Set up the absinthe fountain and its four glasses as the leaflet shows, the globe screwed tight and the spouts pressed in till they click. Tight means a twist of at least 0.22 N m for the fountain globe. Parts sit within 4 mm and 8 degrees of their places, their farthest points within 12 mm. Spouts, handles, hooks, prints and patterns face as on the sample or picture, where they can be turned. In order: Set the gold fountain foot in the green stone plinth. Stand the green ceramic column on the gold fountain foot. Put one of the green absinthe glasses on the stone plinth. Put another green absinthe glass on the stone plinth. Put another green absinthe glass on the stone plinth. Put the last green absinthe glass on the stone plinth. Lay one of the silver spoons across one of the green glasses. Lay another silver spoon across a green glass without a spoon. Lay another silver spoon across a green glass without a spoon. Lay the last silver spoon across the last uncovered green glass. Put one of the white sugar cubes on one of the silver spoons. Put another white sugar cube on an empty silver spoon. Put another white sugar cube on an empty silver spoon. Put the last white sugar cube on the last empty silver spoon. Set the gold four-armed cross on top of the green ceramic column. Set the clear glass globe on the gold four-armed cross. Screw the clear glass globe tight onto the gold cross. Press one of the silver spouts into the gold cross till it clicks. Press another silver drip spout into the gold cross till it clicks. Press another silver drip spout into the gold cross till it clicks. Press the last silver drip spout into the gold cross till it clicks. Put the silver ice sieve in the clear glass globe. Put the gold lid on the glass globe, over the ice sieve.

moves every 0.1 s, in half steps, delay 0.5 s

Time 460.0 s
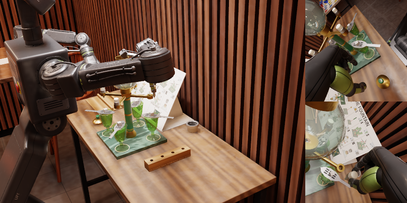C525 R490643591500600500526500597007t515530624i516558626m507545563r490543556l478542551e499584495 L416661646500600500450500587030t515484625i515422626m507456574r490460566l479461560e334601673

hold
hold
R503512497
R505522494
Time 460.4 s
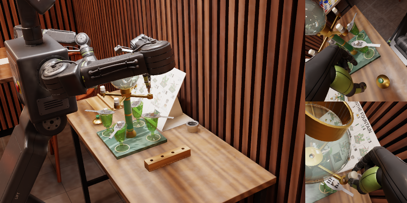C525 R487643596500600500526500596007t515530624i516558626m507545563r490543556l478542551e499583498 L416661646500600500450500587030t515484625i515422626m507456574r490460566l479461560e334601673

R505524494t506529488i505471486
R503520497
R500510497
hold
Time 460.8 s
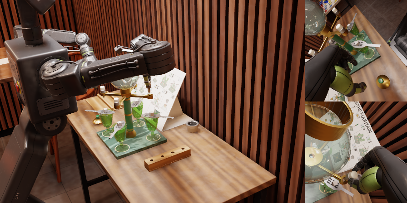C525 R487643596500600500526500597007t515530624i516558626m507545563r490543556l478542551e499584498 L416661646500600500451500587030t515484625i515422626m507456574r490460566l479461560e334601673

hold
R500498497
hold
Rt501521493i504477491m500500499
